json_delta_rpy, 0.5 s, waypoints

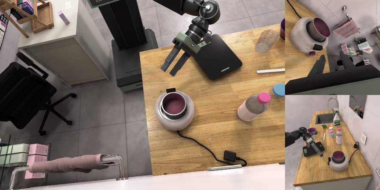R 750 209 1055, 49 -75 -45, -4 -53 84, 50. Camera 1125 155 1696, -42 -10 -90, 18 96 -19

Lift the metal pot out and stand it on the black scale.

{"arm": {"position": {"x": 28.8, "y": -4.8, "z": 0.7}, "rotation": {"roll": 9.9, "pitch": -12.6, "yaw": 8.7}, "grip": 0.81}}
